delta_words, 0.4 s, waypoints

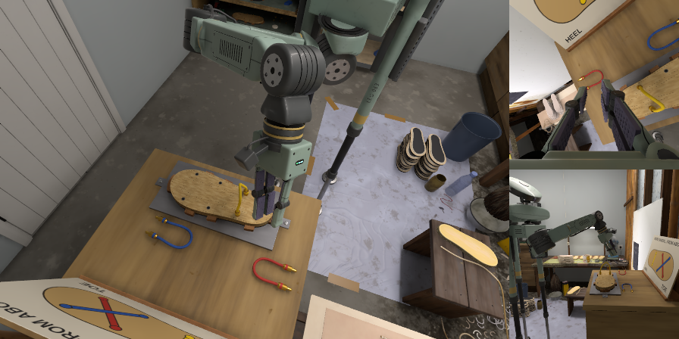R 52 443 210, -5 88 -47, -64 33 69, 24. Camera 1438, 4 82 56, 100 -5 0

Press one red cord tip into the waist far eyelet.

R right 22 down 10 near 53 tipaway 8 cw 30 tipright 15
